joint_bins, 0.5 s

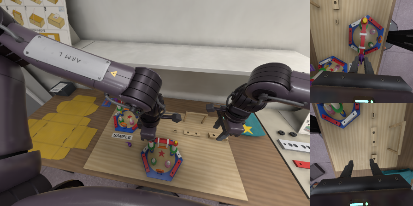R joints 121 57 -113 123 -84 16 64, 400 -234 190, -1 0 -100, 100 0 -1, 50. L joints 127 26 -108 130 -68 24 104, 330 59 201, 0 0 -100, -100 0 0, 16. Torso joints 688. Base. Camera 134 11 620, 68 11 -73, 16 -99 0

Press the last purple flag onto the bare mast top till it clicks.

128 128 128 128 128 128 128 115 138 132 135 128 123 142 126 38 128 128 128 128
